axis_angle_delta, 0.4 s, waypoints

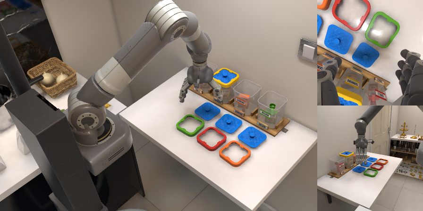R 596 -27 130, 0 0 -100, -47 88 -1, 145, tips 0 -85 176, 30 84 178, 0 83 178, -30 83 178. Camera -301 -829 1193, 46 58 -67, 71 -70 -11

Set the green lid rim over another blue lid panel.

position: -8.6 0.1 -6.7; rotation: 0.03 0.04 1.00 15.1; gripper: 14.6; thumb: 0.0 -0.1 0.0; index: 0.0 -0.1 0.0; middle: 0.0 0.0 0.0; ring: 0.0 0.0 0.0
